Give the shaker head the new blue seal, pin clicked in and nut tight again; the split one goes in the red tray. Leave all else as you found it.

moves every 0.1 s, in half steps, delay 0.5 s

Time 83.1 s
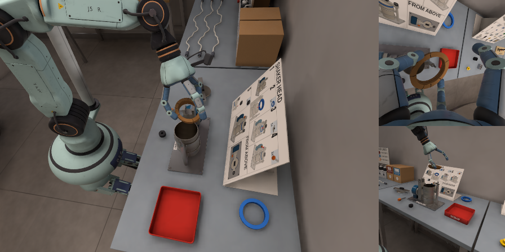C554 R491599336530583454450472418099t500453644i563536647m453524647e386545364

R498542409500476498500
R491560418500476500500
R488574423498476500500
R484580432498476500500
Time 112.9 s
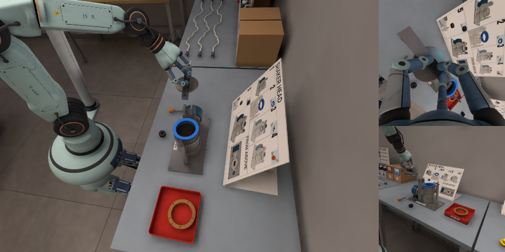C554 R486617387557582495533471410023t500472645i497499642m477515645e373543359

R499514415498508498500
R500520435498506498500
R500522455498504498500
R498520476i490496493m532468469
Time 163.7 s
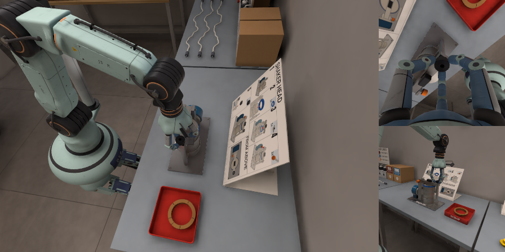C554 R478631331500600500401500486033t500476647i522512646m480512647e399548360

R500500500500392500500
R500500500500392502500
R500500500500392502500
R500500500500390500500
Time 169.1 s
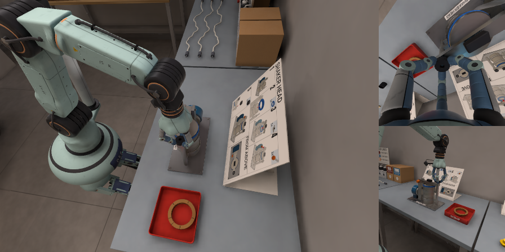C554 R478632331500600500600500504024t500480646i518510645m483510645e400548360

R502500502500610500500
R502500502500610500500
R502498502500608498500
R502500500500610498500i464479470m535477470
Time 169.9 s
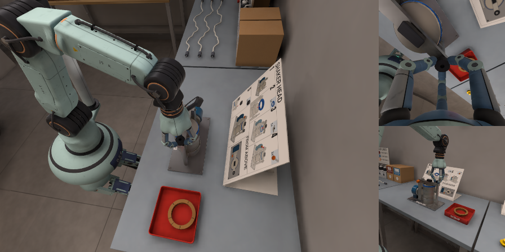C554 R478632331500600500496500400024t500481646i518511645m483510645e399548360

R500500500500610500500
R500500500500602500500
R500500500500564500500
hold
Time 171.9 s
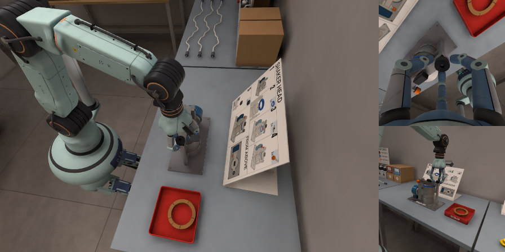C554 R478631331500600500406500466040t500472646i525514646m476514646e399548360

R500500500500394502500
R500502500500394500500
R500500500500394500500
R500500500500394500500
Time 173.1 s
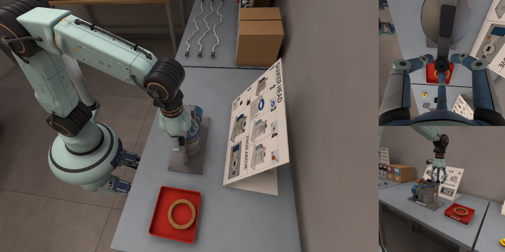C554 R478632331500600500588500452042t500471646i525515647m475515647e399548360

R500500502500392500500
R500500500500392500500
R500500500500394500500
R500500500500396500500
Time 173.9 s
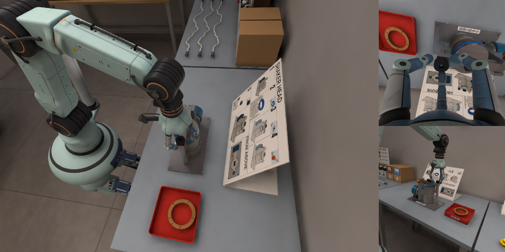C554 R478632331500600500534500594042t500471646i525515647m475515647e399548360

hold
hold
hold
hold
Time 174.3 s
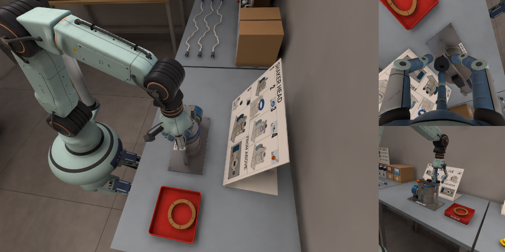C554 R478632331500600500463500593042t500471646i525515647m475515647e399548360

R500502500
hold
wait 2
Rt500504500i495497500m505497500
hold
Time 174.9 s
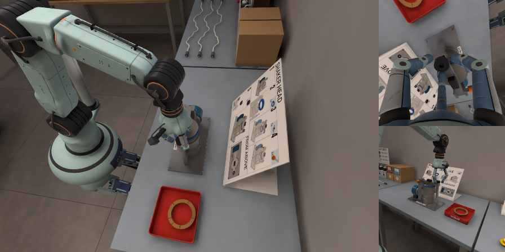C554 R478632331500600500460500591042t500471646i525515647m475515647e399548360

Rt500504501i495497500m505497500
Rt500504500i495497499m505497499
Rt500505500i495497500m505497500
Rt500506500i495497500m505497500
Rt500506497i492495496m508495496
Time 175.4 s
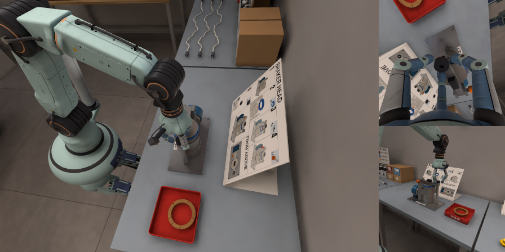C554 R478632331500600500460500591036t500474646i522513647m478513647e399548360

Rt500519490i477487485m523487485
Rt500529481i465480471m535480471
Rt500532480i463478468m537479468
R500498500500524500500
R500498500500566500500
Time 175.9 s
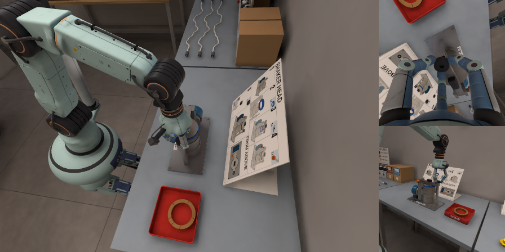C554 R478632331500600500460500591028t500478648i519511648m482511648e399548360

R500498500500596500500t500530481
R500498500500606500500i463479469
R498498500500606500500
R498498500500608500500
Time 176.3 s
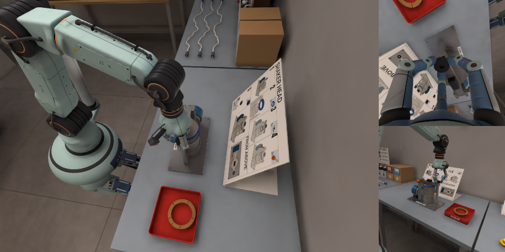C554 R478632331500600500462500592024t500480646i517510646m483510646e400548360

R498498500500606500500
R498498500500606500500
R498498502500608500500
R498498502500606500500
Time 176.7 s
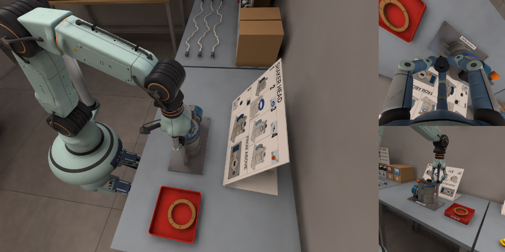C554 R478632331500600500531500595024t500480646i517510646m484510646e400548360

R498498502500606498500
R498498502500606498500
R498498502502606500500
R500498502502608500500
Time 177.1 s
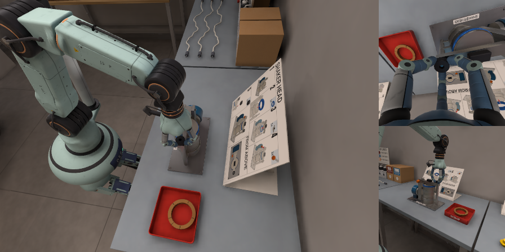C554 R478632331500600500585500552024t500480645i517510646m483511646e400548360

R500498502500608500500
R500498502500606500500
R500498502500582500500t500529482i462480469m535476469
R500498502500540500500
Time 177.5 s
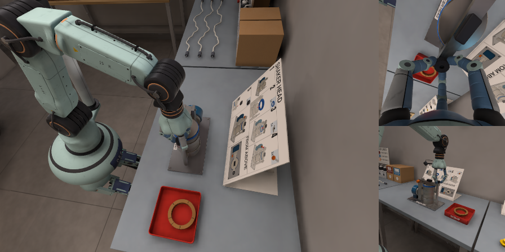C554 R478632331500600500594500465024t500480645i517510646m484511646e400548360

hold
hold
R500498502500534500500i461482469m533474470
R500498502500564500500
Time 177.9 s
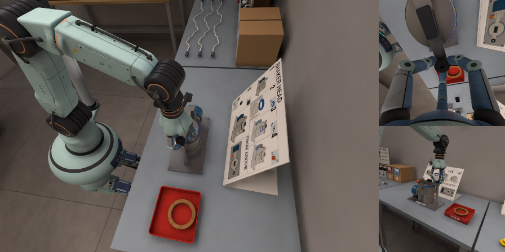C554 R478632331500600500542500409024t500480645i519509646m485512646e400548360

R502498502500548500500i460483468m532474470
hold
R502498502500504498500i458486468m530472470
hold
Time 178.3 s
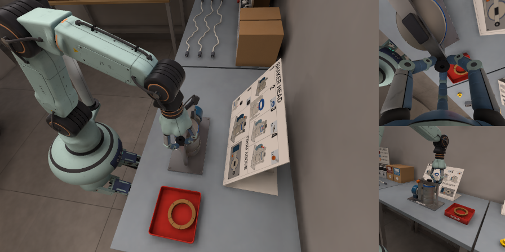C554 R478632331500600500532500405024t500480645i519509646m485512645e400548360

R502498502500502500500
R504498501500506500500t501529482i457486468m529471470
R504498501500526500500
R502498502500542500500
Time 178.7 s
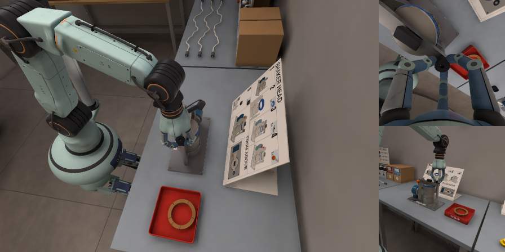C554 R478632331500600500502500400024t500480645i520507646m487513645e399548360

R502498502500532500500t501529482i457487467m529470470
R502498502500514500500
hold
Rt501529482i456488467m528469470
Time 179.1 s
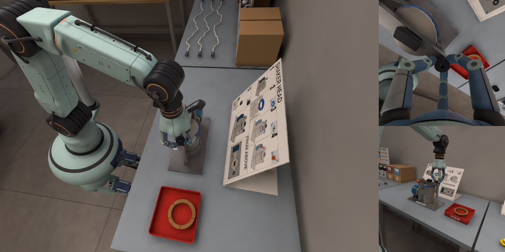C554 R478632331500600500501500400024t500480645i520508646m487513645e399548360

R504498501500504500500
R504498501500516500500
R502498502500526500500t501529483i455489467m528468470
R502498502500520500500t501529483m527467470
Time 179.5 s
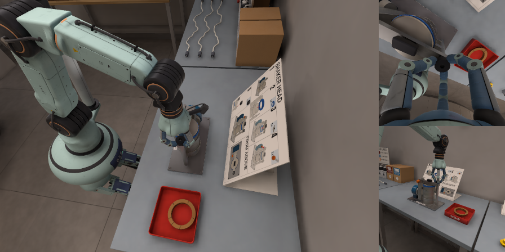C554 R478632331500600500481500402024t500480645i520508646m487513645e399548360

Rt501529483i455490467
Rt501529483
Rt501529482m527466469
Rt501523488i461489474m524473477
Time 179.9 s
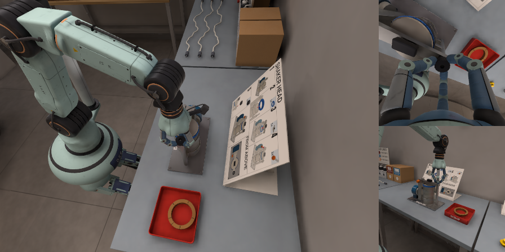C554 R478632331500600500474500403024t500480645i520508646m487513645e400548360

Rt500508497i486496495m509491495
Rt500499500i501500500m499500500
Rt500497500i502502500m497501500
Rt500495500i503503500m495501500
R502500500t500482500i513511500m482506500
Rt500477500i518514500m473510499
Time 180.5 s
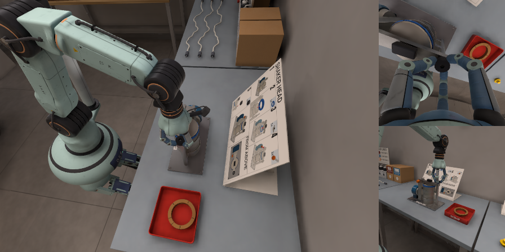C554 R478632331500600500470500405025t500480646i521507646m487514645e400548360

Rt500483501i514511500m478507500
Rm489503500
Rm498500501
hold
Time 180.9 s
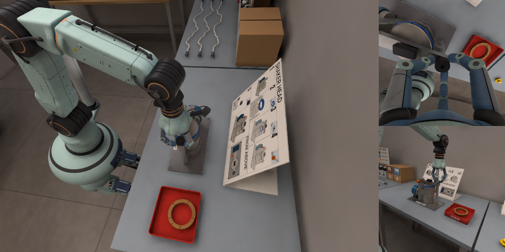C554 R478632331500600500468500405038t500472646i525511647m480517646e400548360

hold
R500498500
R500492500
R500484500
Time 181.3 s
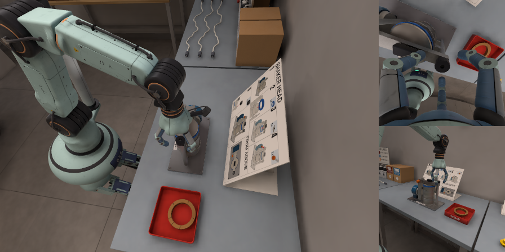C554 R478632331500600500468500405074t500455647i539522647m460523647e400548360

R496472501499500496500
R494462501499500492500
R488456502497500486500
R483456505494500481500
R475456509491500475500
R471458509490500469500
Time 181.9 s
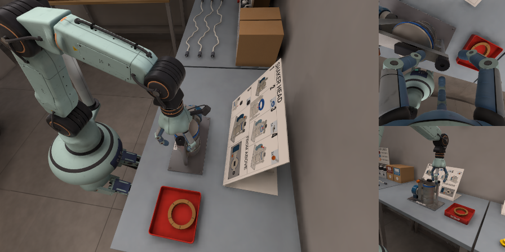C554 R478630331500600500468500405074t500455647i539522647m461523647e398548360

R469462508492500465500
R469464508491500463500
R469464508490502465500
R469464510490500467500
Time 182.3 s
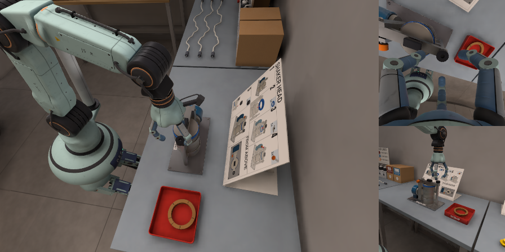C554 R475620332512599496468500405074t500455647i539522647m461523647e385545365

R473470509490500469500
R479476506493500475500
R484482503495500483500
R490488502496500489500
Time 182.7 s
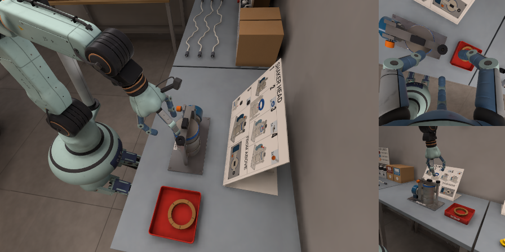C554 R470613334534593490469502405074t500455647i539522647m461523647e369543371

hold
hold
R500500500
hold
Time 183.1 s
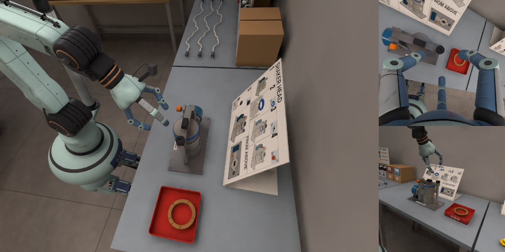C554 R464606335556581484469502405074t500455647i539522647m461523647e350546380

hold
hold
hold
hold
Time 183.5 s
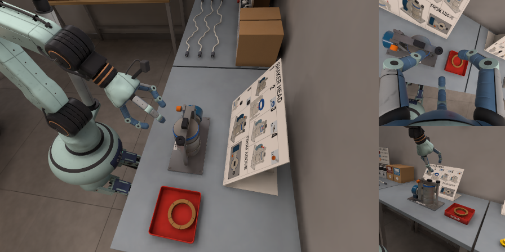C554 R464605335559579482469502405074t500455647i539522647m461523647e348547381

hold
hold
hold
hold
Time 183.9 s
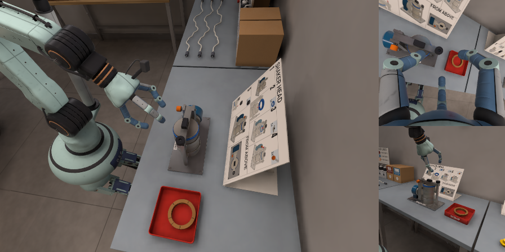C554 R464605335559579483469502405074t500455647i539522647m461523647e348547381

hold
hold
hold
hold
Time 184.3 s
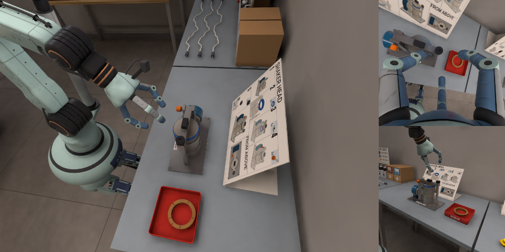C554 R464605335559579483469502405074t500455647i539522647m461523647e348547381

done
